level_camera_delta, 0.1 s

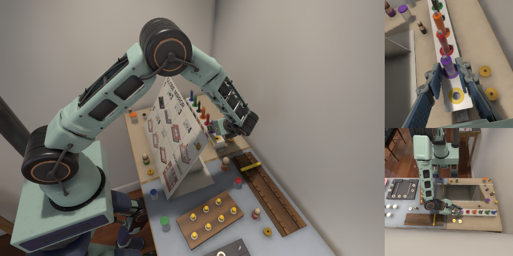R 94 634 656, -25 70 67, 93 -2 37, 29. Base. Camera 714, 0 70 71, 100 0 0

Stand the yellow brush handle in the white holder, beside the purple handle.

R500500500 B500500500
